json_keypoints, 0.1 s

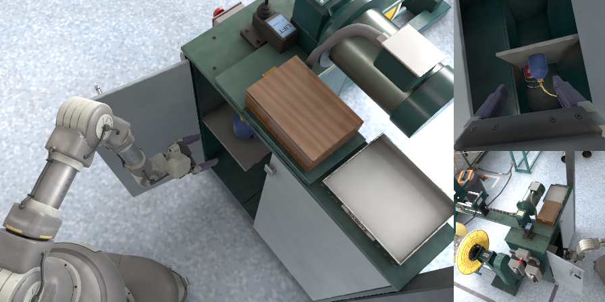R 525 -300 111, 58 -69 -42, 77 64 0, 94. Camera 31 -438 1316, 38 5 -92, 12 -99 0
{"arm": {"points": [454.9, -216.5, 162.0, 481.5, -336.3, 111.5, 568.4, -263.2, 111.4]}}

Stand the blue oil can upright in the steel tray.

{"arm": {"points": [470.1, -221.1, 152.2, 497.4, -339.6, 102.2, 580.6, -271.5, 101.8]}}
